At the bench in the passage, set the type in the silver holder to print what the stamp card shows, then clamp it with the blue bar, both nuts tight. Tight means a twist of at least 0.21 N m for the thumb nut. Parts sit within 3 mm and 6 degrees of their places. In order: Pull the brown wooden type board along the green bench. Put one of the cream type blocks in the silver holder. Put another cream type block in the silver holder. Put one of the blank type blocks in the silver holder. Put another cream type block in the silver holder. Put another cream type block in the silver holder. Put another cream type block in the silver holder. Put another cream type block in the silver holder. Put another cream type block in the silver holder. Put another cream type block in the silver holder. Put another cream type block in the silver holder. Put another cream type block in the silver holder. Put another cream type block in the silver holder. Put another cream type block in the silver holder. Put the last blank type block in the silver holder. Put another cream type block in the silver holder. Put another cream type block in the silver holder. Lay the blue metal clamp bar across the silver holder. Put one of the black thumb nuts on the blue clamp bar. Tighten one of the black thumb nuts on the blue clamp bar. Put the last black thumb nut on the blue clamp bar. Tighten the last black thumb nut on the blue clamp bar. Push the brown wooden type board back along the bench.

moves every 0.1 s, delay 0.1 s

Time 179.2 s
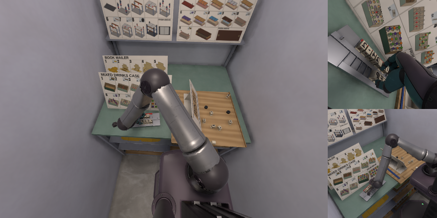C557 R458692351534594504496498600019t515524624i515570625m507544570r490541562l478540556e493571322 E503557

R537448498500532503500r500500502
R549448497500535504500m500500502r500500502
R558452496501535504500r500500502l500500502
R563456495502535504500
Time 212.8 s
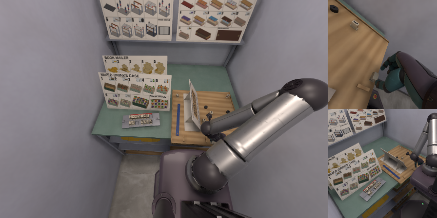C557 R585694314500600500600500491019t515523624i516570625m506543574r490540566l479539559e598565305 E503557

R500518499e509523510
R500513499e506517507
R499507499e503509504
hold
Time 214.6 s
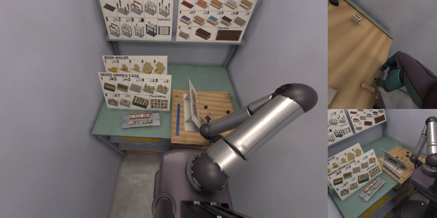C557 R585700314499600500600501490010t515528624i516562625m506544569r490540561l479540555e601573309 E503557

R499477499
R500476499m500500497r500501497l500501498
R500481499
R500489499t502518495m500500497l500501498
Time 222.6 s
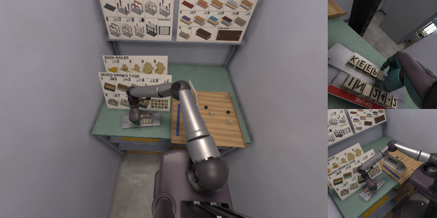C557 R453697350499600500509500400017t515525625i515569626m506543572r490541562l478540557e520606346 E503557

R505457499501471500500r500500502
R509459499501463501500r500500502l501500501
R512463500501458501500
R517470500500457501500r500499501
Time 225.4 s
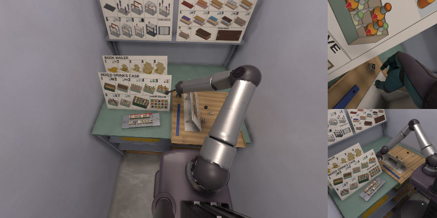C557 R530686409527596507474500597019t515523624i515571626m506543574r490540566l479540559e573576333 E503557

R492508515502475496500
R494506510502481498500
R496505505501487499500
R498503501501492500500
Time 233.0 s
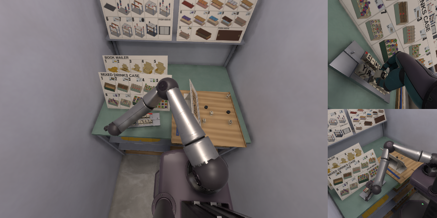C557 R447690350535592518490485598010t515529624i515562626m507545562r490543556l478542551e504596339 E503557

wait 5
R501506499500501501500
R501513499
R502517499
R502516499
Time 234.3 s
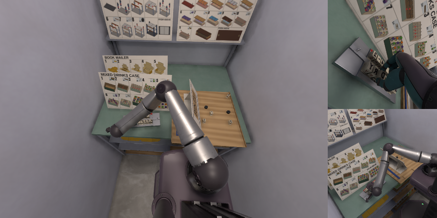C557 R447697350534592517490485598010t515529624i515562626m507545562r490543556l478542551e502601339 E503557

R501503498t500519494
R501501497
R501501498498500500500
R501501500495500500500
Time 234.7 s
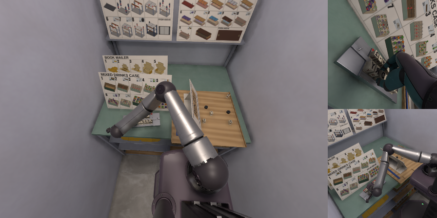C557 R447698349534592517490485598010t514529624i515562626m507545562r490543556l478542551e502602339 E503557

R501502502491500500500
R501502503490500499500
R501502502491500499500t502518494
R501501501
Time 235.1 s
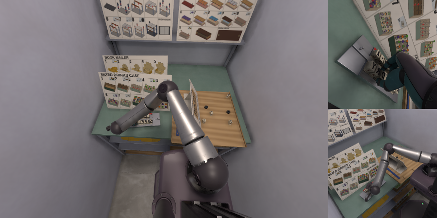C557 R447699350535593508490495599010t514529624i515562626m507545562r490543556l478542551e504602340 E503557

hold
R501499500
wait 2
Rt501510497i501491497
Rt500501500i500501500
Rt500498500i500502500
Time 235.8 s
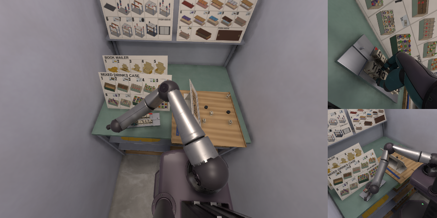C557 R447699350535593505490498600010t514528624i515562626m507545562r490543556l478542551e505602341 E503557

Rt500496500i500504500
hold
hold
Rt501500500i500503500m500499504r500499502l500499501
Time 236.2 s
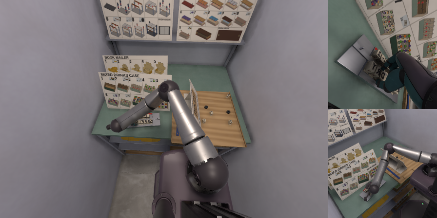C557 R447699350535593505490498600016t514525624i515566626m507545562r490543556l478542551e505602341 E503557

hold
R501496499t500501500l500499501
R501491499i500503500r500500502l501500501
R502480500499501500500t500498500i500505500m500499503r500500503l501498503e508491502
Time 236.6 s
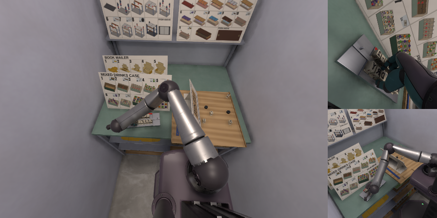C557 R447699350535593505490498600016t515525624i515568625m507544566r490542557l478541552e505602341 E503557

R503467500499502501500i500502500m500500506r500500504l501499505
R512454502499505501500m500500506r500500504
R526446506500507502500r500500503l500500502
R542445510499508504500i500499500m499500502r500500502l500500502
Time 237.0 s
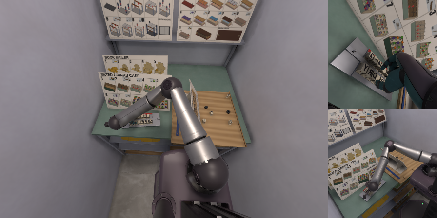C557 R448690351535594504493499600019t515523624i515571625m507543572r490542562l479540556e509596342 E503557

R555449514499508505500r500500502e563461503
R563455515499508506500m500500501l500500502e572465500
R567461517499509506500r500499501e576469495
R569466518499509506500r500499501e578470488
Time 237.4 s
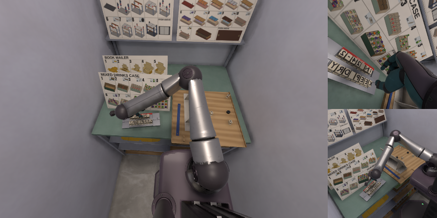C557 R464672355529596500502500600019t515523624i515571626m506543573r490542564l478539558e529582343 E503557

R571470519499509507500l501500501e578473480
R572473520499509507500r500499501e578476473
R573476520500509507500e577480467
R573478521500509507500e573484462
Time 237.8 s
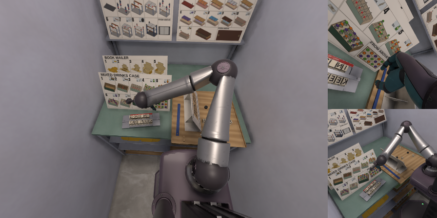C557 R488661362521598496513502599019t515523624i515571626m507543574r490540565l479539559e557572337 E503557

R573480522500510508500e569488458
R573482524501511508500e564493456
R574485525502513508500e557497456
R574489526502513508500e550503458
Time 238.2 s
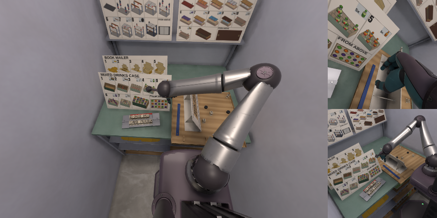C557 R513654370511599494525503597019t515523624i515571626m507543574r490540566l479539560e582567323 E503557

R574493527502514508500e544506460
R573499528502514508500e539511465
R573504528503514507500e533514469
R572509528503513507500e530518474
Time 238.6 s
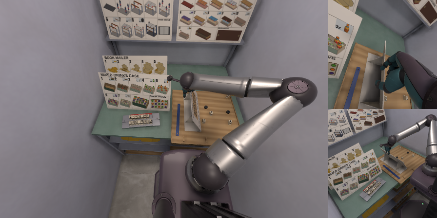C557 R538651381500600495540505592019t515523624i515571626m507543574r490540566l479539560e598569309 E503557

R572513527504512506500e526521478
R571517526504510506500e524524481
R571521525503509505500e521526485
R570523524503508505500e519529488
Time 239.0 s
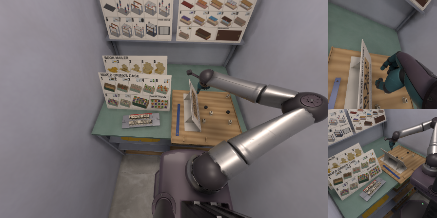C557 R563655391491600499553506585019t515523624i515571626m507543574r490540566l479539560e608576300 E503557

R569526523503507504500e517530491
R568528523504506504500e515532493
R567529522504506504500e513534496
R567530522503505504500e510535500
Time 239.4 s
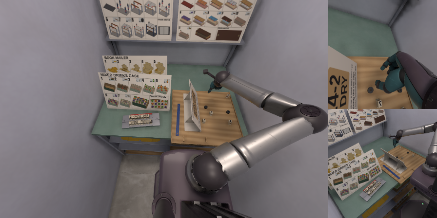C557 R587664400485599503559506580019t515523624i515571626m507543574r490540566l479539560e614587297 E503557

R567530521503504503500e508537502
R566531521503504503500
R565532520503504503500
R561531519503503503500
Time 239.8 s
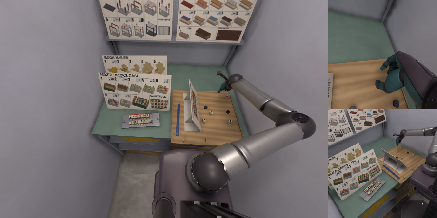C557 R611675408481598507563507577019t515523624i515571626m507543574r490540566l479539560e617599297 E503557

R556528517503502502500
R547524515503502502500
R538519512
R527514509502501501500
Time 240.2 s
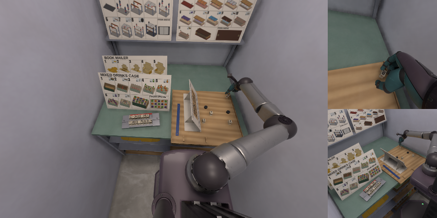C557 R631686415477597510566508575019t515523624i515571626m507543574r490540566l479539560e616613301 E503557

R517510506
R509505503501501500500
hold
hold
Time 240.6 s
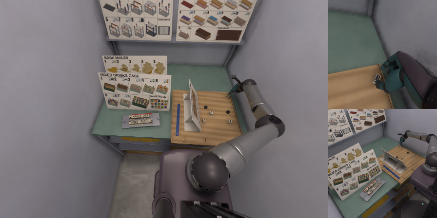C557 R639690418476596512566507575019t515523624i515571626m507543574r490540566l479539560e614619305 E503557

hold
hold
R499499499
R498499499
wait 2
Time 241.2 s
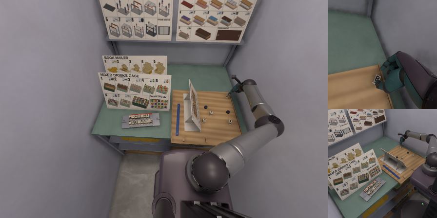C557 R639690418476596512567507574019t515523624i515571626m507543574r490540566l479539560e614619305 E503557

hold
R498507498500501500500
R497515496
R497522495500502500500
R498522496
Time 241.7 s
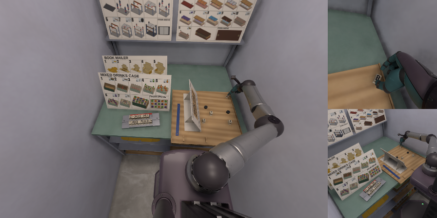C557 R639693418476596512567507574019t515523624i515571626m507543574r490540566l479539560e614620305 E503557

R499517498
R499512499
R499507499
hold
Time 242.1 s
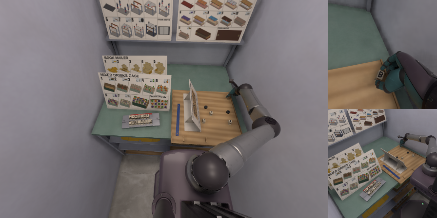C557 R639700417476596512568507573019t515523624i515571626m507543574r490540566l479539560e613623306 E503557

hold
R499499499
Rt501510500i500495500
hold
Rt500504500i500495500
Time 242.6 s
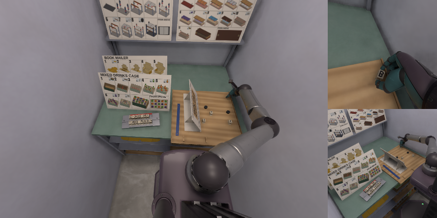C557 R639701417476596512568507573017t515525624i515570626m507543574r490540566l479539560e613624306 E503557

Rt500498500i500497500
Rt500505499i501492498r500500499l500500499
Rt501514496i502487496m500500497r500500497l500500497
Rt502520494i502483494
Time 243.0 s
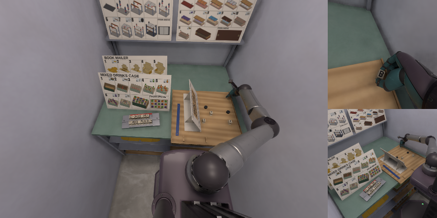C557 R639701417476596512568507573011t515528624i515565626m507543574r490540566l479539559e613624306 E503557

Rm500500497r500500497l501500497
R499496499m500500497r500500497l501501498
R499493499m500500497l501501498
R499486499m500500497r500500497l500500498
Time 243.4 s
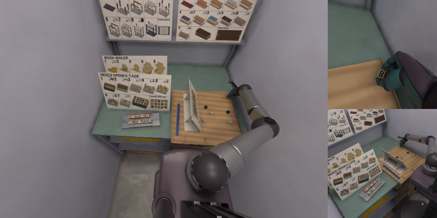C557 R639701417476596512568507573009t515531624i515564625m507543570r490540562l479540556e613624306 E503557

R499480499
R499475499m500500497r500501497l500500498
R499476499
R499480499m500500497r500501498l500501498
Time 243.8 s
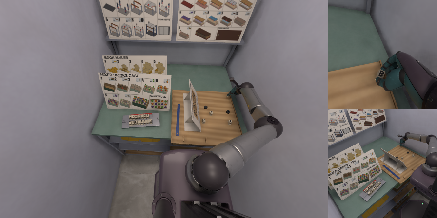C557 R639695417477596513568507573009t515531624i515564625m507544567r490540559l479540554e614620305 E503557

hold
hold
Rm500501499r499501499l500501499
hold
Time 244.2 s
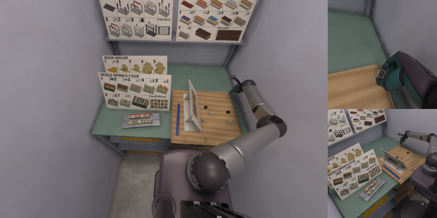C557 R639690417476596512568507573009t515531624i515564625m507544563r490542556l478542551e615618304 E503557

hold
R498493499500501500500r500502499
R497486498500503500500
R494472497500506500500
R488461494500510500500e504470491
R478449489500513500500e505459487
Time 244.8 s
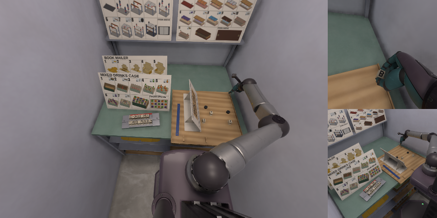C557 R638686417477596513570507571009t515531624i515564625m507544563r490543556l478542551e615614303 E503557

R466444484500514500500
R455445478500515500500
R447450474500515500500
R442456471500515499500
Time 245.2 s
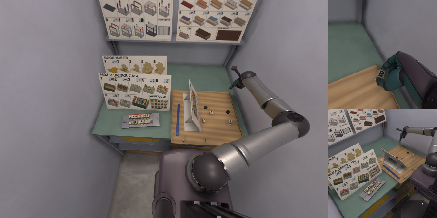C557 R628669412479596517581507558009t515531624i515564625m507544563r490543556l478542551e617598298 E503557

R438461469500515499500
R436467467500515499500e486458494
R434471466499516500500e484463498
R433475464499517500500e481467504
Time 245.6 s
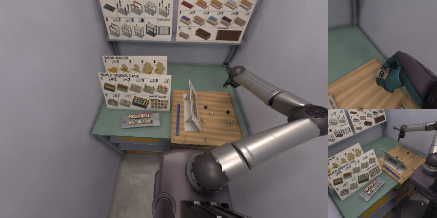C557 R608654402484596522591505542009t515531624i515564625m507544563r490543556l478542551e613580294 E503557

R432478464499518500500e477468510
R431483462499520499500e474471516
R431486461499523499500e471475523
R431490459499526498500e468481530
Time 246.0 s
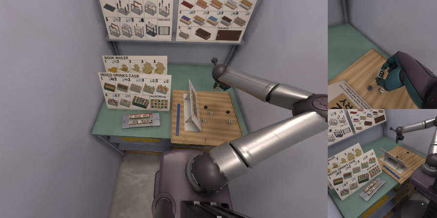C557 R586646390490596525598505521009t515531624i515564625m507544563r490543556l478542551e606568296 E503557

R432494458499528498500
R432499459498530498500
R432503460498532498500e447486545
R431507462498534498500e434481544
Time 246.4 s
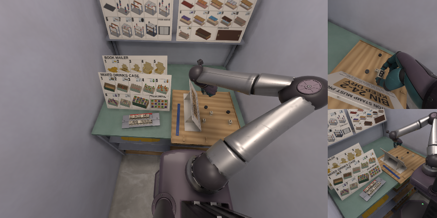C557 R563644375501596526599502488009t515531624i515564625m507544563r490543556l478542551e594562306 E503557

R431510465498535497500e426482541
R430515469497536498500e428494540
R430519474497536498500e432506539
R429522481497534499500
